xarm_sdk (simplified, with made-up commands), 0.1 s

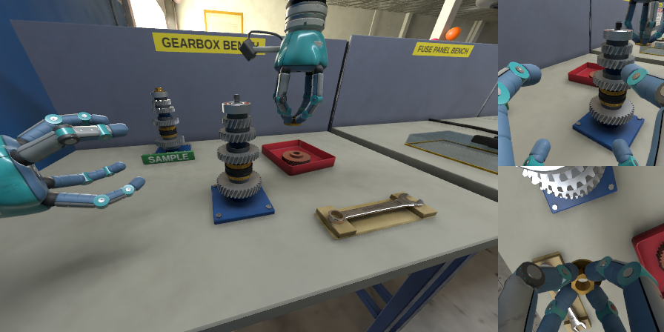R 412 -262 198, 0 1 -100, 23 -97 -1, 14, tips 0 -12 122, 14 0 122, 0 15 122, -14 0 121. L 438 30 169, 43 -90 -1, -64 -31 70, 90, tips 0 52 123, 51 0 123, 0 -51 124, -51 0 123. Base. Camera 158 -41 261, 79 -40 -46, -45 -89 0
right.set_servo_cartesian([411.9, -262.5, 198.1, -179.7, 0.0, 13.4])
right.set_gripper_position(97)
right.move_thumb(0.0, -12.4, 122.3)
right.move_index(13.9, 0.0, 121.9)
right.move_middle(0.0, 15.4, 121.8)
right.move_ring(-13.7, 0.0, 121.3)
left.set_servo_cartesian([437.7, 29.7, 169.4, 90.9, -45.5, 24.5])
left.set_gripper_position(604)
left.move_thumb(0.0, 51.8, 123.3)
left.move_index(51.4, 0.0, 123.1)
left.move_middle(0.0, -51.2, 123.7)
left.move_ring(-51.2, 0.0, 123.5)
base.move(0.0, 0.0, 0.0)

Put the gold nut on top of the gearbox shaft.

right.set_servo_cartesian([416.3, -253.5, 230.9, -179.7, 0.1, 32.6])
right.set_gripper_position(3)
right.move_thumb(0.0, 2.1, 113.8)
right.move_index(-7.1, 0.0, 108.9)
right.move_middle(0.0, -4.0, 110.7)
right.move_ring(7.3, 0.0, 108.4)
left.set_servo_cartesian([437.6, 29.7, 169.9, 90.9, -45.6, 24.5])
left.set_gripper_position(606)
left.move_thumb(0.0, 51.6, 123.2)
left.move_index(51.7, 0.0, 123.1)
left.move_middle(0.0, -50.7, 123.5)
left.move_ring(-51.6, 0.0, 123.4)
base.move(0.1, 0.0, 0.0)
